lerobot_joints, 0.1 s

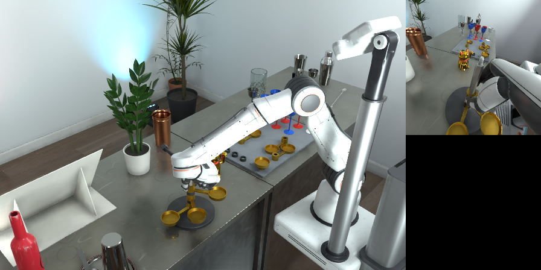R joints -62 24 101 -67 96 141, 453 355 141, 41 4 -91, 10 -100 0, 12, tips 22 42 177, 22 87 178, 9 64 89, -14 61 79, -31 60 72. Torso joints 585. Base. Camera -532 1072 1115, 67 -52 -53, -61 -79 0
{"j1.pos": -61.6, "j2.pos": 24.4, "j3.pos": 101.4, "j4.pos": -66.8, "j5.pos": 95.8, "j6.pos": 140.8, "grip.pos": 9, "thumb_x.pos": 21.5, "thumb_y.pos": 42.0, "thumb_z.pos": 176.5, "index_x.pos": 21.8, "index_y.pos": 87.5, "index_z.pos": 177.9, "middle_x.pos": 9.4, "middle_y.pos": 64.1, "middle_z.pos": 88.7, "ring_x.pos": -14.2, "ring_y.pos": 61.4, "ring_z.pos": 79.3, "little_x.pos": -31.3, "little_y.pos": 59.8, "little_z.pos": 71.9, "t1.pos": 585.0, "forward.pos": 0.0, "left.pos": 0.0, "turn_left.pos": 0.0}

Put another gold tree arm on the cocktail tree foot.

{"j1.pos": -61.4, "j2.pos": 24.5, "j3.pos": 101.4, "j4.pos": -66.7, "j5.pos": 95.8, "j6.pos": 140.5, "grip.pos": 11, "thumb_x.pos": 21.5, "thumb_y.pos": 40.4, "thumb_z.pos": 176.5, "index_x.pos": 21.8, "index_y.pos": 89.7, "index_z.pos": 177.9, "middle_x.pos": 9.3, "middle_y.pos": 63.7, "middle_z.pos": 89.0, "ring_x.pos": -14.7, "ring_y.pos": 61.1, "ring_z.pos": 79.4, "little_x.pos": -30.6, "little_y.pos": 59.5, "little_z.pos": 72.3, "t1.pos": 584.9, "forward.pos": -0.1, "left.pos": 0.0, "turn_left.pos": 0.0}
